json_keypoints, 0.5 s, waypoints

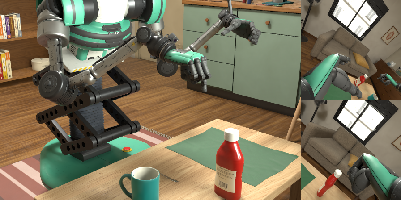R 693 -108 314, 43 9 -90, 88 18 44, 0, tips 21 44 80, 17 47 124, 6 44 74, -10 40 67, -22 39 60. L 521 323 398, 31 -92 -24, -95 -31 -3, 96, tips 15 12 123, 21 -106 124, 4 -106 125, -13 -107 122, -28 -104 102. Camera 1357 -979 642, -67 67 -32, 71 71 0
{"right": {"points": [641.2, -118.3, 421.7, 684.1, -109.5, 309.5, 701.7, -105.9, 318.3], "thumb": [20.7, 44.1, 80.2], "index": [17.4, 46.5, 124.1], "middle": [5.9, 43.7, 74.1], "ring": [-10.2, 40.0, 66.6], "little": [-21.9, 38.9, 59.7]}, "left": {"points": [484.6, 433.1, 427.1, 466.1, 304.6, 396.9, 576.4, 340.5, 399.9], "thumb": [15.1, 12.0, 123.1], "index": [21.1, -105.6, 124.2], "middle": [4.0, -106.2, 125.3], "ring": [-12.6, -106.9, 121.5], "little": [-28.1, -104.4, 102.2]}}

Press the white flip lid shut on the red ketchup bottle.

{"done": true}
